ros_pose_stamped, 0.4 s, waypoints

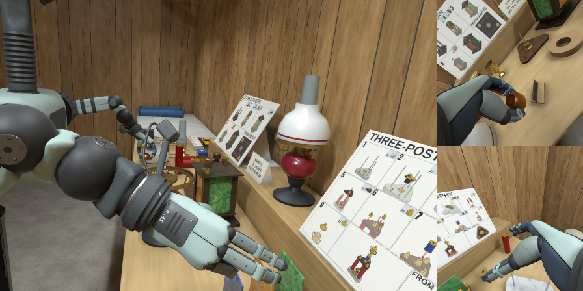R 466 -555 300, 77 28 -57, 36 -93 2, 81, tips 12 -10 103, 20 89 104, 5 90 105, -8 34 55. L 361 441 105, -1 -10 -99, -99 10 0, 31, tips 13 -17 104, 20 -60 105, 5 -60 105, -9 -35 47. Base. Camera 345 -840 502, 25 93 -25, 97 -24 8
right_pose: {position: {x: 0.4664, y: -0.5551, z: 0.2998}, orientation: {x: -0.872, y: -0.166, z: -0.455, w: 0.075}}
right_gripper: {position: 0.0806}
right_thumb: {thumb_x: 0.0123, thumb_y: -0.0103, thumb_z: 0.1033}
right_index: {index_x: 0.0201, index_y: 0.0893, index_z: 0.1043}
right_middle: {middle_x: 0.0055, middle_y: 0.0898, middle_z: 0.1053}
right_ring: {ring_x: -0.0082, ring_y: 0.0336, ring_z: 0.0554}
left_pose: {position: {x: 0.3612, y: 0.4411, z: 0.1055}, orientation: {x: 0.668, y: -0.742, z: 0.034, w: 0.037}}
left_gripper: {position: 0.0307}
left_thumb: {thumb_x: 0.0129, thumb_y: -0.0166, thumb_z: 0.1045}
left_index: {index_x: 0.0199, index_y: -0.0602, index_z: 0.1052}
left_middle: {middle_x: 0.0053, middle_y: -0.0596, middle_z: 0.1053}
left_ring: {ring_x: -0.0086, ring_y: -0.0352, ring_z: 0.0474}
base: {forward: 0.0000, left: 0.0000, turn_left: 0.000}

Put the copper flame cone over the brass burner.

right_pose: {position: {x: 0.4669, y: -0.5552, z: 0.2994}, orientation: {x: -0.872, y: -0.166, z: -0.455, w: 0.076}}
right_thumb: {thumb_x: 0.0125, thumb_y: -0.0100, thumb_z: 0.1036}
right_index: {index_x: 0.0207, index_y: 0.0891, index_z: 0.1045}
right_middle: {middle_x: 0.0054, middle_y: 0.0900, middle_z: 0.1052}
right_ring: {ring_x: -0.0082, ring_y: 0.0338, ring_z: 0.0550}
left_pose: {position: {x: 0.4242, y: 0.3004, z: 0.1670}, orientation: {x: 0.529, y: -0.848, z: 0.024, w: 0.031}}
left_gripper: {position: 0.0163}
left_thumb: {thumb_x: 0.0145, thumb_y: -0.0336, thumb_z: 0.1007}
left_index: {index_x: 0.0188, index_y: -0.0506, index_z: 0.1032}
left_middle: {middle_x: 0.0051, middle_y: -0.0513, middle_z: 0.1029}
base: {forward: -0.0002, left: 0.0002, turn_left: 0.000}
